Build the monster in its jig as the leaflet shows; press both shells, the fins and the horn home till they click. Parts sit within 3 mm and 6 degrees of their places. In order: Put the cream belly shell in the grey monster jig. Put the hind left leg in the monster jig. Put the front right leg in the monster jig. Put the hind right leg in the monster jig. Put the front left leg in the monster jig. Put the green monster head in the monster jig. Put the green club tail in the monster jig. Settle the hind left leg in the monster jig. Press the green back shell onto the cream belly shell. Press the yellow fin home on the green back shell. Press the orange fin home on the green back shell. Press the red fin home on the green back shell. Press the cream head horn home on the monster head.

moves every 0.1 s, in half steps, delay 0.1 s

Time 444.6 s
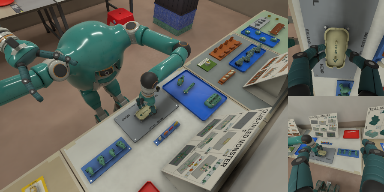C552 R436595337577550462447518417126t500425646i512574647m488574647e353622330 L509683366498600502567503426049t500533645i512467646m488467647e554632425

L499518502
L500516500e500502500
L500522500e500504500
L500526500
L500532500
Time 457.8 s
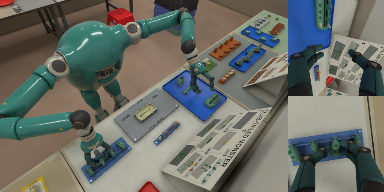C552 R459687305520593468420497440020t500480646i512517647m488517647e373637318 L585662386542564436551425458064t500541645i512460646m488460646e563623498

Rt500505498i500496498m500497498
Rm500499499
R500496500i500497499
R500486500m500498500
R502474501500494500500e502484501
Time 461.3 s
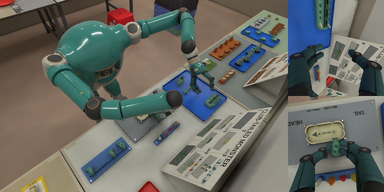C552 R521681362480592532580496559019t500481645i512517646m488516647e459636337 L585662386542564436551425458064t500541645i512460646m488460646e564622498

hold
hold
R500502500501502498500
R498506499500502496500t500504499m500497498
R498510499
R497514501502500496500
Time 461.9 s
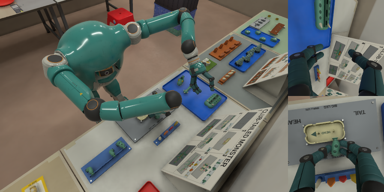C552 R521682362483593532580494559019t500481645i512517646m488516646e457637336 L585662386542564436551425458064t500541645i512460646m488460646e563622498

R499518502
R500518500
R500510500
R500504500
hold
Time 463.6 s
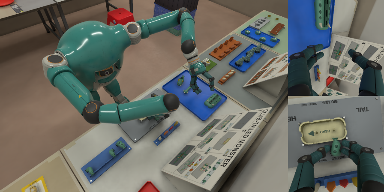C552 R521686363484593533580493559030t500476645i512523647m488522646e457639335 L585662386542564436551425458064t500541645i512460646m488460646e563622498

R500496500
R498482499
R495468496498500499500
R478462481492500494500
R458464461488498488500
R438472443483498484500e420478440
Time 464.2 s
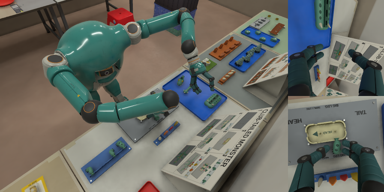C552 R518679360487595529580493560031t500476645i512523647m488523646e451636330 L585662386542564436551425458064t500541645i512460646m488460646e563622498

R427480434481498483500e403480439
R421484432481498483500e396484444
R423488432481498485500
R422494430481498485500
R422494430481496485500
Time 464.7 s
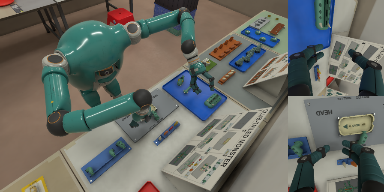C552 R498674342502599512577491563031t500476645i512523647m488523646e423632316 L585662386542564436551425458064t500541645i512460646m488460646e563622498

R420496429481496485500
R420498429481498485500
R420502429481498485500
R422504430481498485500e381480506
R421506432480498487500
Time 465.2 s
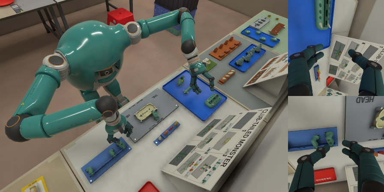C552 R477674322518598494574491567031t500476645i512523647m488523646e391629314 L585662386542564436551425458064t500541645i512460646m488460646e563622498

R421506432480498487500
R422510430479498484500
R422514430479498484500
R428518437480498487500
R437522445482498487500
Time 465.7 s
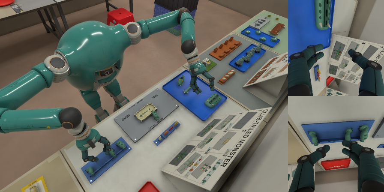C552 R459676305530593478572493569031t500476645i512523647m488523646e366623322 L585662385542564436551425458064t500541645i512460646m488460646e563623498

R454524460484498491500
R472520474490500493500
R488512488495500498500
R495504496498500499500
hold
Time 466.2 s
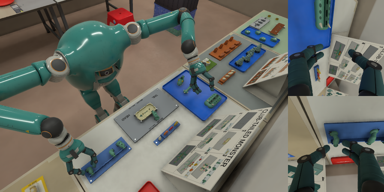C552 R448681295538587468570496571031t500476645i512523647m488523646e354617331 L585662386542564436551425458064t500541645i512460646m488460646e563623498

hold
R501514503t500503500i500497500m500497500
R500528504i500498499m500499500
R500530504i500497500m500498500
R499526502t500502500
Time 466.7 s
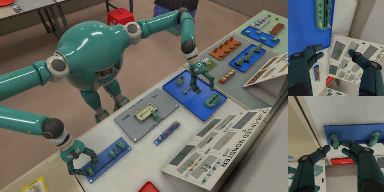C552 R448684296538587468571496571027t500478645i512522646m488522646e355617331 L585662386542564436551425458064t500541645i512460646m488460646e563623498

Rt500503499i500497500m500498500
R500504500t500501500i500499500m500500501
Rt500499500i500501500m500499500
Rt500498501i500501500
Rt500503501i500496500m500496500
hold
Rt500505500i500495500m500496500
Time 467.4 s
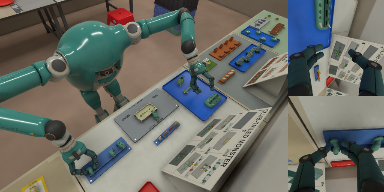C552 R448688296538587468571495571022t500480646i512519646m488519646e355618330 L585662386542564436551425458064t500541645i512460646m488460646e563623498

Rt500506500i500495500m500496500
Rt500506500i500495500m500496500
Rt500505500i500495500m500496500
Rt500501500i500495500m500501500
Rt500503499i500499500m500499500
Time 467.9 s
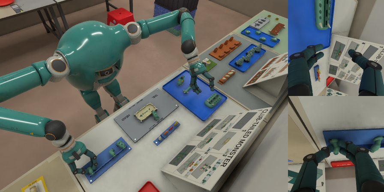C552 R448688296538587468571495571010t500486646i512512647m488515647e355618330 L585662386542564436551425458064t500541645i512460646m488460646e563623498

Rt500505498i500498499m500497499
Ri500499499m500497499
R500498500t500505498i500497499m500496499
R500490500
R500480500i500497499
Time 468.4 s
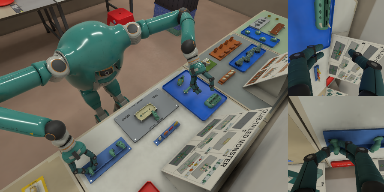C552 R448688296538587468571495571009t500487646i512512647m488515647e355618330 L585662386542564436551425458064t500541645i512460646m488460646e563623498

R504472506
R511466518
R525466542
R539470564
R549476577
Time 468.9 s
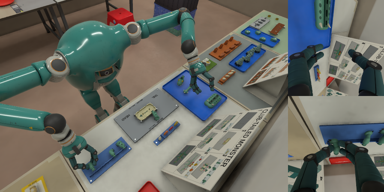C552 R451680300538587468571496571009t500487646i512512647m488515647e355617330 L585662386542564436551425458064t500541645i512460646m488460646e563623498

R554482586e555528461
R555486588
R556490589
R556494591
R556496591
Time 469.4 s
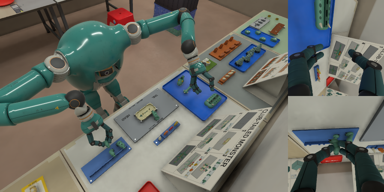C552 R466675325538587467571496571009t500487646i512512647m488515647e377628317 L585662386542564436551425458064t500541645i512460646m488460646e564623498

R556500589e627528472
R556502591 Le499496502
R554502590
R554502590
R556510591e637504522
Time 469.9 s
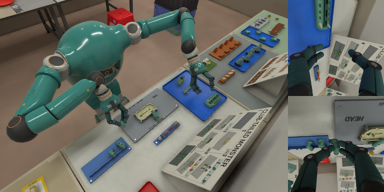C552 R481675350538587467571496571009t500488646i512512647m488515647e413633314 L585662386542564436551425458064t500541645i512460646m488460646e563622498

R555510588e626486532
R551514582e609468540
R542518572e592478544
R527522547e558500528
R514526524
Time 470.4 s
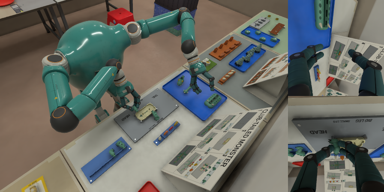C552 R494679371538587467571496571009t500488646i512512647m488515647e440629323 L585662386542564436551425458064t500541645i512460646m488460646e563622498

R506518507
hold
hold
hold
R498502499501500498500
R497502501502500496500
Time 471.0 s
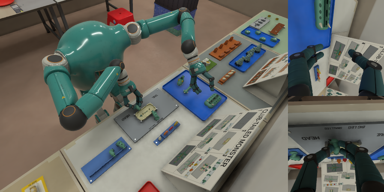C552 R495682373538587468570496571009t500488646i512512647m488515647e441631324 L585662386542564436551425458064t500541645i512460646m488460646e563622498

R497504501502500496500
R497504501502500495500
R498510499
R498514499
R500518500
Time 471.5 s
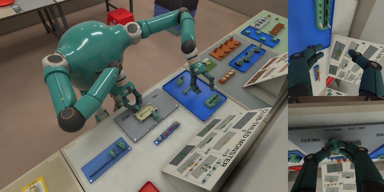C552 R494683373541586469570492571009t500488646i512512647m488515647e440633323 L585662386542564436551425458064t500541645i512460646m488460646e563622498

R500516500
R500510500
Ri500496499
hold
hold
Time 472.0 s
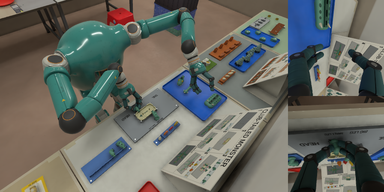C552 R494686373541586469570492571009t500487646i512512647m488515647e440635323 L585662386542564436551425458064t500541645i512460646m488460646e563622498

Rt500502499i500498499m500498499
Rt500501500i500501500m500500501
R500500500t500498500i500502500m500502500
Rt500497500i500503500m500503500
Rt500496500i500504500m500504500
Rt500491500i500508500m500508500
Rt500489500i500511500m500509500
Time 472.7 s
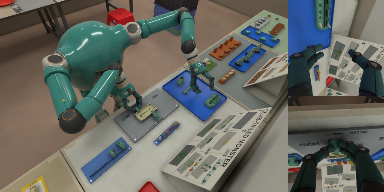C552 R494686373541586469570492571016t500484646i512515647m488519647e440635323 L585662386542564436551425458064t500541645i512460646m488460646e563622498

Rm500505500
hold
hold
hold
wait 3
R500490500
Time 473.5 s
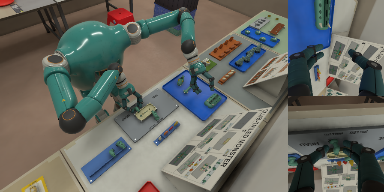C552 R494686373541586469570492571035t500474646i512525647m488525647e440635323 L585662386542564436551425458064t500541645i512460646m488460646e563622498

R500474500
R497462488
R490456465
R480460438
R472468417499498502500
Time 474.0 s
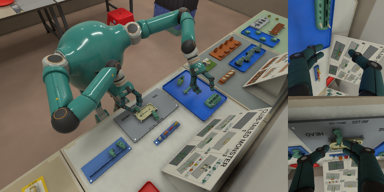C552 R493678368541586469570492571035t500474646i512525647m488525647e436630321 L585662386542564436551425458064t500541645i512460646m488460646e563622498

R468480405498496504500
R466490399e377488476
R466500399498498504500e383490487
R466506399497498503500e391494495
R469514403497498503500
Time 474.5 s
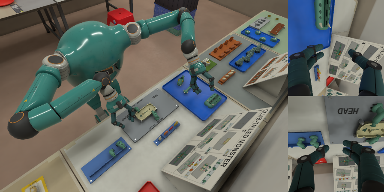C552 R484674342539587469569495573035t500474646i512525647m488525647e405626314 L585662386542564436551425458064t500541645i512460646m488460646e563622498

R471524413
R478528433499498502500
R487528457
R494522480
R497510492
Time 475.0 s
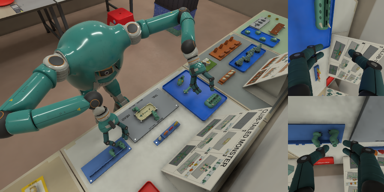C552 R478681324539587469567496574035t500474646i512525647m488525647e386628315 L585662386542564436551425458064t500541645i512460646m488460646e563622498

hold
hold
hold
R502514501
R502526501499498502500
R502528501
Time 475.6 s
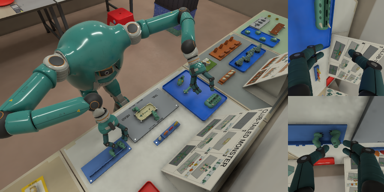C552 R478682324539587469567496574035t500474646i512525647m488525647e386628315 L585662386542564436551425458064t500541645i512460646m488460646e563622498

R500522500
R500514500
hold
hold
hold
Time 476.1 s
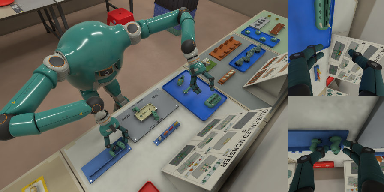C552 R478687324538587469567497574035t500474646i512525647m488525647e387631314 L585662386542564436551425458064t500541645i512460646m488460646e563622498

Rt500506500i500494500m500493500
hold
Rt500506500i500494500
Rt500506500i500494500m500493500
Rt500506500i500494500m500493500
Rt500501499i500497499m500498499
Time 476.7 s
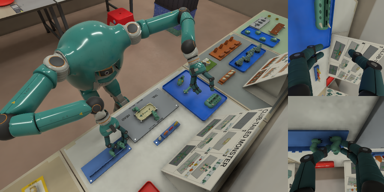C552 R478687324538587469567497574021t500480646i512519647m488518648e387631314 L585662386542564436551425458064t500541645i512460646m488460646e563622498

Rt500504498i500497499m500496498
Rt500506497i500496498m500495497
R500494500t500507498i500497499
R499484502
R501474503
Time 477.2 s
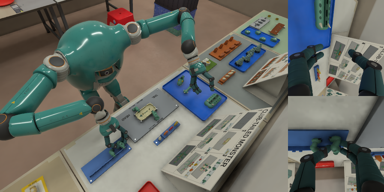C552 R478686324538587469567497574019t500481645i512517647m488517647e387631314 L585662386542564436551425458064t500541645i512460646m488460646e563622498

R503466508
R511460525
R522456549
R531458569e568484495 Le500500500
R537468584e589488496
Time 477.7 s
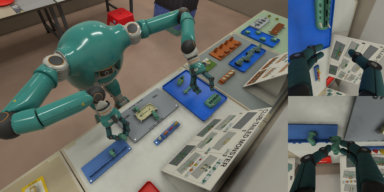C552 R481676331539587469567497574019t500482646i512518647m488518647e391628314 L585662386542564436551425458064t500541645i512460646m488460646e563622498

R541478593e607492502
R543486594e610494508
R542494596e616496519
R541500595e613498527
R543506594501500498500e611500537
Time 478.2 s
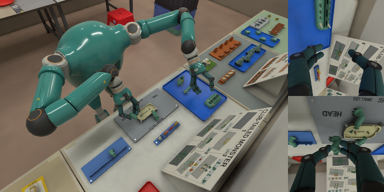C552 R492672356538587469567498574019t500482646i512518647m488518647e419625316 L585662386542564436551425458064t500541645i512460646m488460646e563622498

R543512594
R539520590
R534528576e583492555
R525534557e557486543
R513532530i500496498e531500525
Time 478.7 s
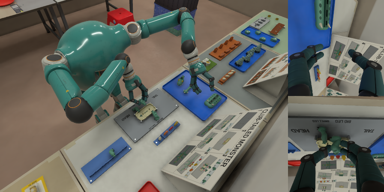C552 R502677379539587468567497574019t500482646i512518647m488518647e447625328 L585662386542564436551425458064t500541645i512460646m488460646e563622498

R504524511
R501512503
hold
hold
hold
R499502497501500498500
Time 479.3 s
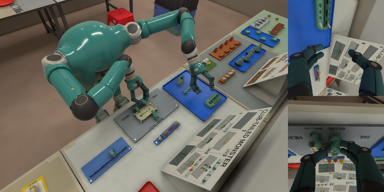C552 R504681382539587469567497574019t500482646i512517646m488518647e451626331 L585662386542564436551425458064t500541645i512460646m488460646e563622498

R499502497502498496500
R501502498502498496500
R500502500502498496500
R498504499502498496500
R499504497502498496500
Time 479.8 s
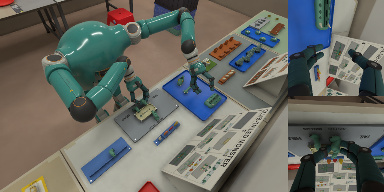C552 R503682382542586471565493575019t500482646i512517646m488518647e450627330 L585662386542564436551425458064t500541645i512460646m488460646e563622498

R501510498502498496500
R500516500
R500518500
R500516500
R500510500
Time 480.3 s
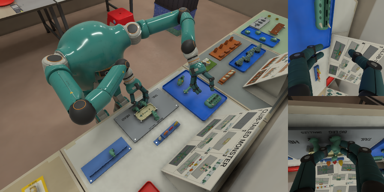C552 R503685381544585472565492576019t500482646i512517646m488518647e449629329 L585662386542564436551425458064t500541645i512460646m488460646e563622498

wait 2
Rt500503499i500498499m500497499
R500500500t500499500i500499500m500499500
Rt500498500i500502500m500502500
Rt500497500i500503500m500503500
Rt500496500i500504500m500504500
Rt500496500i500504500m500505500
Rm500503500
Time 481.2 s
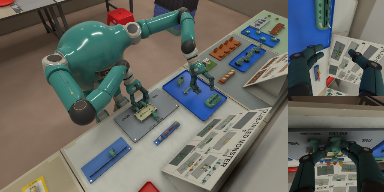C552 R503686381544585472565492576026t500478646i512521646m488521647e449630329 L585662386542564436551425458064t500541645i512460646m488460646e563622498

hold
hold
R500498500
R500490500
R500474500
R493462486504500502500
